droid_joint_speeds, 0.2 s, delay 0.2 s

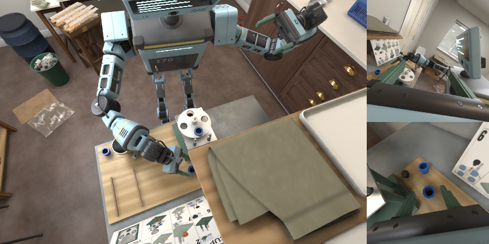R joints 95 21 -67 70 -93 56 -32, 663 -19 90, 25 66 -71, 93 -36 0, 62. L joints 49 64 36 119 -40 75 -2, 340 325 474, 31 -95 -7, -90 -31 31, 110. Torso joints 397. Base. Camera 849 -69 900, -46 7 -89, 17 99 0

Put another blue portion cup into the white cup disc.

[-0.01, -0.01, 0.00, -0.02, 0.00, 0.00, -0.01, 0.44, 0.00, 0.00, 0.00, 0.00, 0.00, 0.00, 0.00, 0.00, 0.000, 0.000, 0.000, 0.00]
